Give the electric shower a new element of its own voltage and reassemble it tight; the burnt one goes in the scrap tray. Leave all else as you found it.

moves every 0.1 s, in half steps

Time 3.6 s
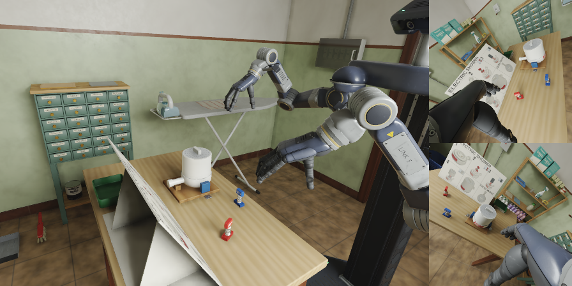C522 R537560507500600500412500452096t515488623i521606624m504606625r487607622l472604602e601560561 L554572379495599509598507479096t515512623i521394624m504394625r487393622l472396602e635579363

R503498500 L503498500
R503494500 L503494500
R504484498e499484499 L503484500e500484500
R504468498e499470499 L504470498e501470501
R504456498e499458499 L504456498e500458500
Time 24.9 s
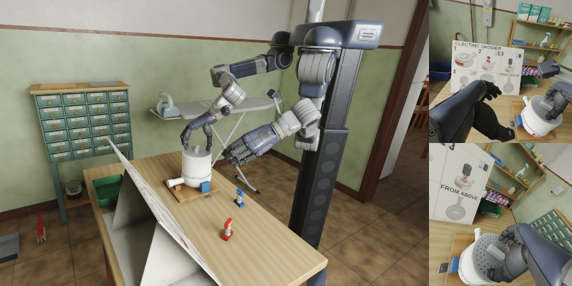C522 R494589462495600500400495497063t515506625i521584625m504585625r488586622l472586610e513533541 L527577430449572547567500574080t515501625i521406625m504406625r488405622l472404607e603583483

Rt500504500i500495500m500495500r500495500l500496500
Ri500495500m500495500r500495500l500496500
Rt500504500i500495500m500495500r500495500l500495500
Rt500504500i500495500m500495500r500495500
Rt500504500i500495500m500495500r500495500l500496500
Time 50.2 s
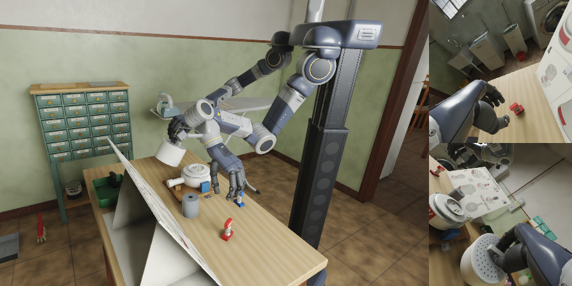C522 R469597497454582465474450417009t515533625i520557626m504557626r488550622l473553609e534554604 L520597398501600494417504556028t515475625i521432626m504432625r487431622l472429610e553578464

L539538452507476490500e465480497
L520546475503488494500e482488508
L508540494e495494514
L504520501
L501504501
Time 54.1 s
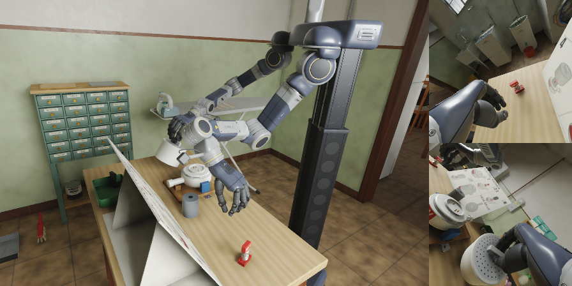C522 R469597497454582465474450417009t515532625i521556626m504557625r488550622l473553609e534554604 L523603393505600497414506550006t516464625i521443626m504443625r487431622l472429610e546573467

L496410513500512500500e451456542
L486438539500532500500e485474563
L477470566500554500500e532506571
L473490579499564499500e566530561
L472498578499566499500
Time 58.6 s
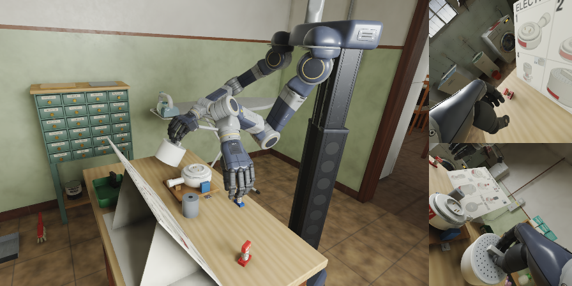C522 R469597497454582465474450417009t515532625i521556626m504556625r488550622l473553609e534554604 L523593398502600495467505594028t515474625i521431626m504432625r487431622l472429609e559579478

L543498403497434500500
L543500403499434499500
L542506408499440499500
L531530431497454500500
L520554458497472500500
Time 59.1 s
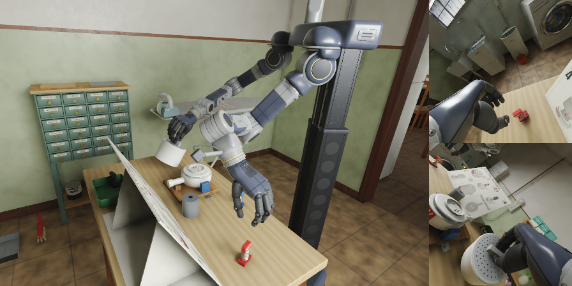C522 R468598497454582465474450417009t515532625i521556626m504556625r488550622l473553609e534554604 L534598373505600497420506560028t515474625i521431626m504432625r487431622l472429609e539568463

L509558481499488501500
L504546496499496501500
L501526501
hold
hold
hold
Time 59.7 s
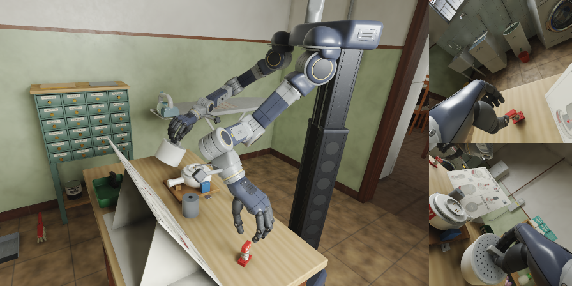C522 R469597497454582465474450417009t515532625i521556626m504556625r488550622l473553609e534554604 L534606371505600496418506558028t515474625i521431626m504432625r487431622l472429609e541570461

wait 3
L501498501
hold
hold
L501510501
L501524501
L501530501e501502501
L500530500
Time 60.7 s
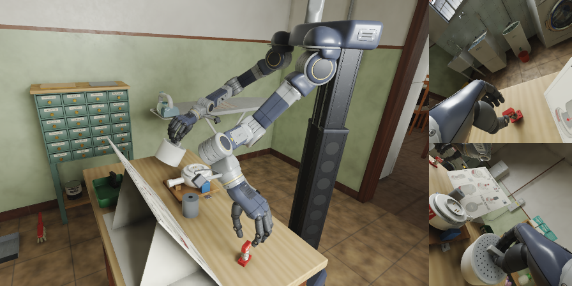C522 R469597497454582465474450417009t515532625i521556626m504556625r488550622l473553609e534554604 L534611371505600496418506558028t515474625i521431626m504432625r487431622l472429609e541571461

L499530501500502500500
L500526500
L501514501
L503504500
L501500501
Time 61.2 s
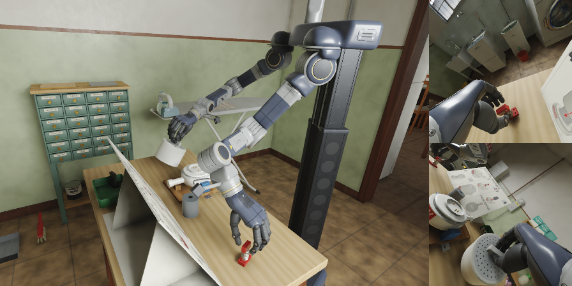C522 R469597497454582465474450417009t515532625i521556626m504556625r488550622l473553609e534554604 L534616371505600496419506558028t515474625i521431626m504432625r487431622l472429609e543572461

hold
Lt501492500i500505500m500505500
Lt501491500i500504500m500504501
Lt501490500i500504500m500504501
Li500504500m500505500
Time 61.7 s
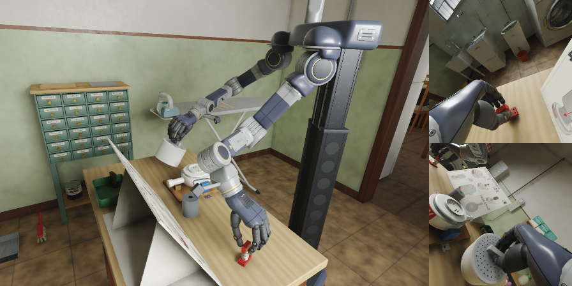C522 R469597497454582465474450417009t515532625i521556626m504556625r488550622l473553609e534554604 L534616372505600496419506558016t516466625i521435626m504436626r487431622l472429609e543572461

Li500504500m500506500
Li500504500m500506499
Li500505500
Lt499498499m501506498
Li500505499m501507497
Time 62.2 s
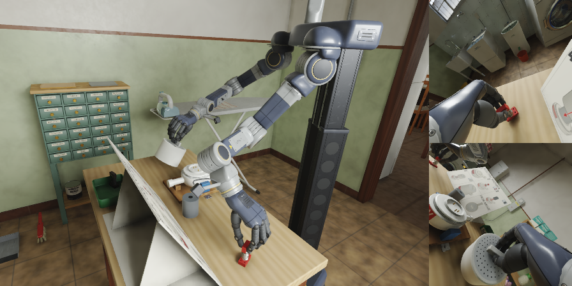C522 R469597497454582465474450417009t515532625i521556626m504556625r488550622l473553609e534554604 L534616372505600496419506558009t516465625i521440626m504442626r487431622l472429609e543572461

Lt498497499i500507499m501508497
Lt498495498i499508498
Lt498493497i499507497m500505497
Lt498490497i499502499m500503498
L503496500
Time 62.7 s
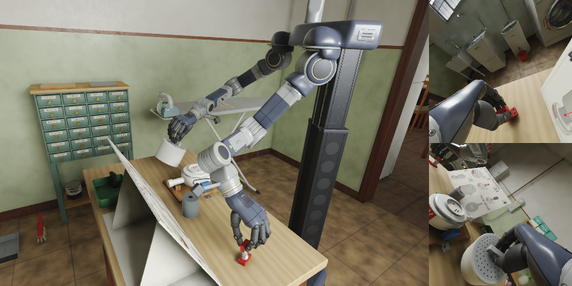C522 R469597497454582465474450417009t515532625i521556626m504556625r488550622l473553609e534554604 L534616372505600496419506558008t515468625i521444625m504445624r487431622l472429609e543572461

L503480500
L501460501
L501438501
L501420501
L503408503
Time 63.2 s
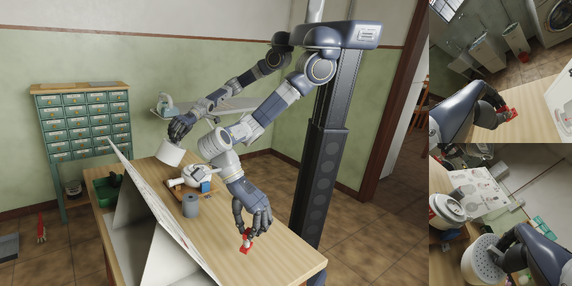C522 R469597497454582465474450417009t515532625i521556626m504556625r488550622l473553609e534554604 L534604371505600496419506558008t515466625i520443626m504444625r487431622l472429609e540569461

L499410510500504500500e472472504
L485436540501522499500
L470466573501542499500
L465486591500552500500
L464494595500554500500
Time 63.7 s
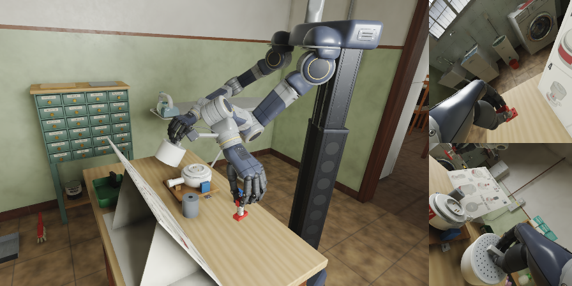C522 R468598497454582465474450417009t515532625i521556626m504556625r488550622l473553609e534554604 L529590382504600496433506574008t515466625i520443626m504444625r487431622l472429609e544571472

L461500595500556500500
Rt501517495m500495498 L461502595500558500500
L463500593503558500500
L461500592503558500500e571524517
L460500594501558499500
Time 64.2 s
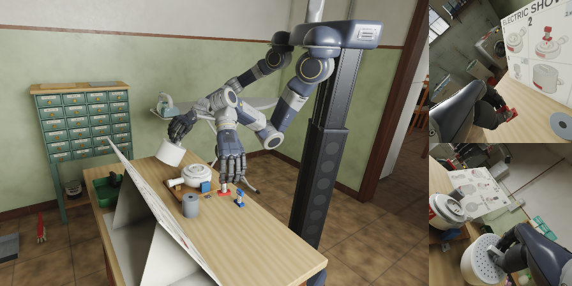C522 R469597497454582465474450417009t515532625i521556626m504557626r488550622l473553609e534554604 L517589410501600494486506599008t515466625i520443626m504444625r487431622l472429609e566580481

L461500595500558500500
L461500595501558501500
L461500595503558500500
L463500593501558499500
L461500592503558500500
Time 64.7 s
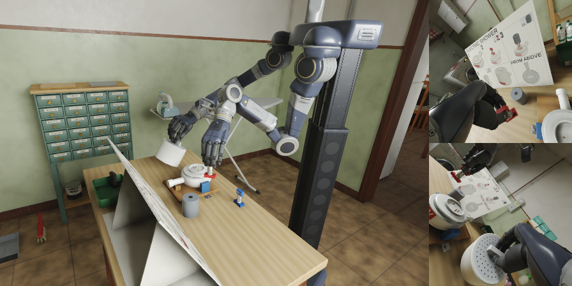C522 R469597497454582465474450417009t515533625i521556626m504557626r488550622l473553609e534554604 L505589436498600493540507591008t515466625i520443626m504444625r487431622l472429609e580585478

L461500592503558500500
L461500592501558501500
L465500585500554500500
L472502572500546500500e500498508
L482514546501528501500e507500501
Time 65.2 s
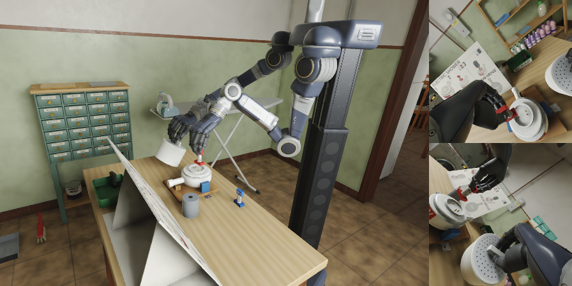C522 R469597497454582465474450417009t515533625i521556626m504557626r488550622l473553609e534554604 L495590460496600495580506560008t515466625i520443626m504444625r487431622l472429609e582585477

L494524519501512501500
L501518501
L503506497
hold
Rt503517495
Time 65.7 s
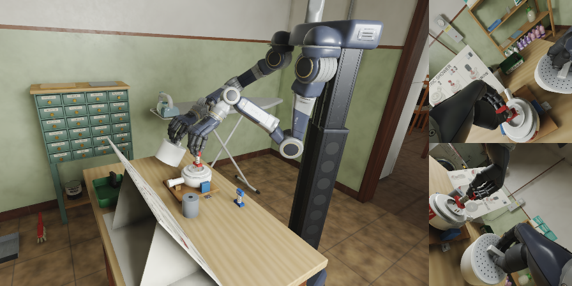C522 R469597497454582465474450417009t515533625i521556626m504557626r488550622l473553609e534554604 L494593462496600496583506555008t515466625i520443626m504444625r487431622l472429609e584586475

L501500499501500501500
L500504497506504500500
L498508496510508498500
L497510497508508500500
L499510499504504501500
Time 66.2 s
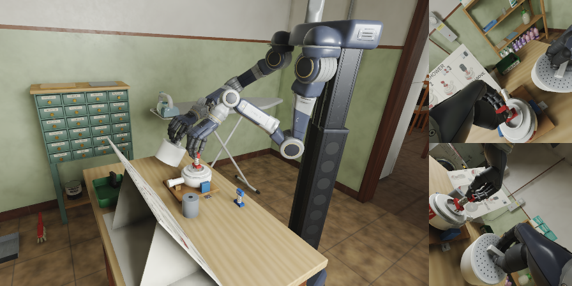C522 R469597497454582465474450417009t515532625i521556626m504557626r488550622l473553609e534554604 L493596462496600502586502552008t515466625i520443626m504444625r487431622l472429609e585586474

L501510499
L503510500
L503510500
L503508500
hold
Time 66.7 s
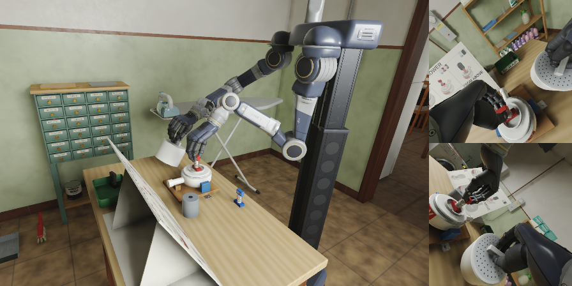C522 R469597497454582465474450417009t515532625i521556626m504557626r488550622l473553609e534554604 L493598462496600502586503552008t515466625i520443626m504444625r487431622l472429609e586586472

hold
L503500500
hold
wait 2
L501500499
L501502499
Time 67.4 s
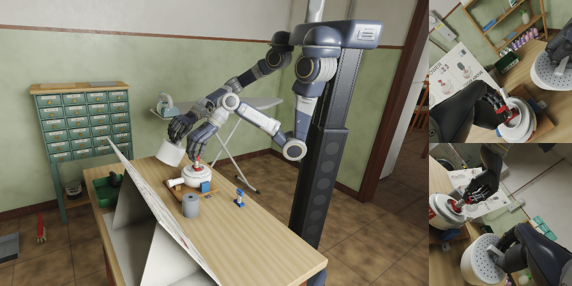C522 R469597497454582465474450417009t515532625i521556626m504557626r488550622l473553609e534554604 L493598462496600502586503552008t514466625i520443626m504444625r487431622l472429609e586586472

hold
hold
L503504500t501495499i500504499m500501500r500504500l500504500
L503508500t502484495i500510497m500503499r500513500l500513500
L503514500t503474489i500515494m500506497r500518500l500518500
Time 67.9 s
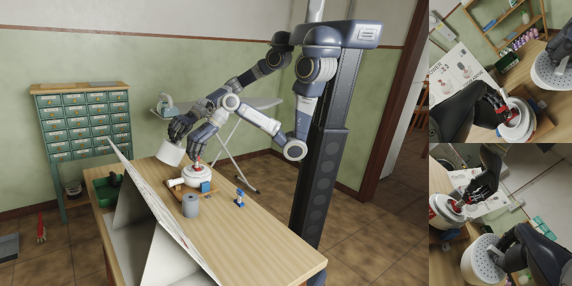C522 R469597497454582465474450417009t515532625i521556626m504557626r488550622l473553609e534554604 L493599462495600502586503552007t515465625i521443626m504443625r487438622l472437609e587586471

L503518500t503471487i499516493m500507496
L504522501t503472488l501507500
L503526500t503474489i498517493m501508497
L503528500t504474488
L501530499
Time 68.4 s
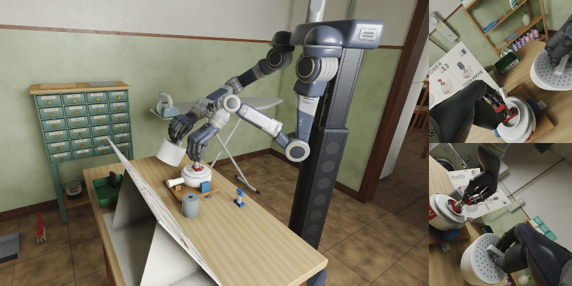C522 R469597497454581465474450417009t515532625i521556626m504557626r488550622l473553609e533554604 L493599462494600502586504552006t514463623i519442626m504442625r487449622l472447609e588587469

L501530499
hold
hold
L503516497
L500504497
L500498497
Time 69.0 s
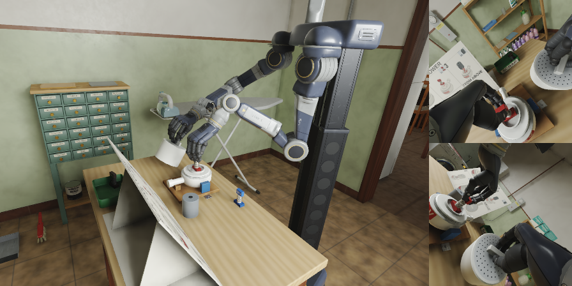C522 R469598497454582465474450417009t515532625i521556626m504557626r488550622l473553609e533554604 L493599462495600502586503552006t514464623i519443626m505443625r487449622l472447609e587587470

L501494499
L501494499
L501494499
hold
hold
L501498499t502486495i501509497m500504498
